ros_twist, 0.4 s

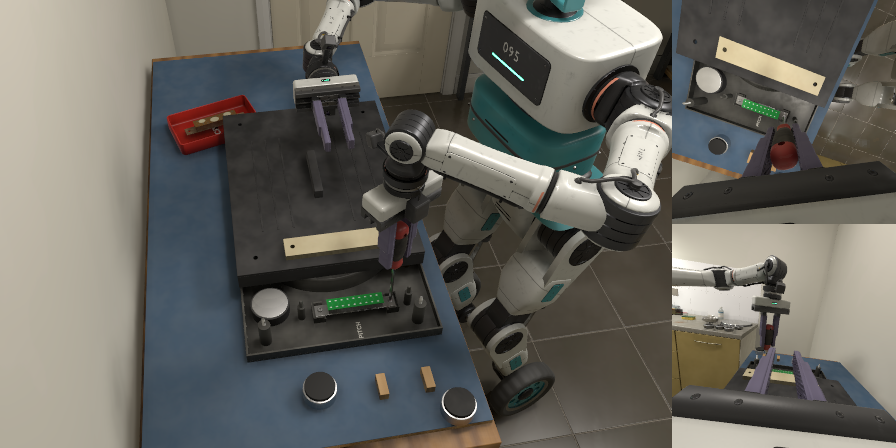R 489 -30 226, 27 96 -6, 96 -27 0, 32. L 497 211 163, 1 0 -100, -98 -22 -1, 32. Base. Camera 901 808 1020, -30 -61 -74, -90 43 1

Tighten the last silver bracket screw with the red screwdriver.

right_twist: {linear: {x: 0.000, y: 0.000, z: 0.000}, angular: {x: 0.00, y: 0.00, z: 0.00}}
right_gripper: {position: 0.032}
left_twist: {linear: {x: -0.002, y: 0.001, z: 0.000}, angular: {x: -0.01, y: 0.00, z: -2.23}}
left_gripper: {position: 0.018}
cmd_vel: {linear: {x: 0.000, y: 0.000}, angular: {z: 0.000}}
